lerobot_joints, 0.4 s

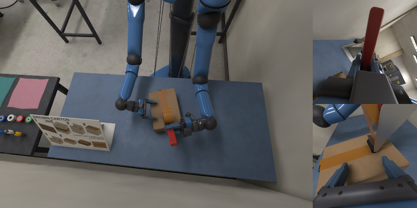R joints -18 40 58 59 -102 93, 549 131 123, -38 76 -53, 89 45 0, 94. L joints 29 25 88 87 -83 -18, 646 272 260, 60 -80 0, -53 -39 76, 26. Torso joints 619. Base. Camera 782 330 1067, -28 -21 -94, -47 88 -6
{"right_j1.pos": -17.7, "right_j2.pos": 40.4, "right_j3.pos": 58.1, "right_j4.pos": 59.0, "right_j5.pos": -101.9, "right_j6.pos": 92.6, "right_grip.pos": 100, "left_j1.pos": 28.5, "left_j2.pos": 25.1, "left_j3.pos": 87.6, "left_j4.pos": 87.0, "left_j5.pos": -82.6, "left_j6.pos": -17.9, "left_grip.pos": 28, "t1.pos": 618.8, "forward.pos": 0.0, "left.pos": 0.0, "turn_left.pos": 0.0}

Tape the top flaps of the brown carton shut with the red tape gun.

{"right_j1.pos": -17.9, "right_j2.pos": 40.3, "right_j3.pos": 57.3, "right_j4.pos": 58.2, "right_j5.pos": -101.5, "right_j6.pos": 92.3, "right_grip.pos": 100, "left_j1.pos": 28.8, "left_j2.pos": 28.8, "left_j3.pos": 80.3, "left_j4.pos": 87.4, "left_j5.pos": -82.4, "left_j6.pos": -19.5, "left_grip.pos": 0, "t1.pos": 618.3, "forward.pos": 0.0, "left.pos": 0.0, "turn_left.pos": 0.0}
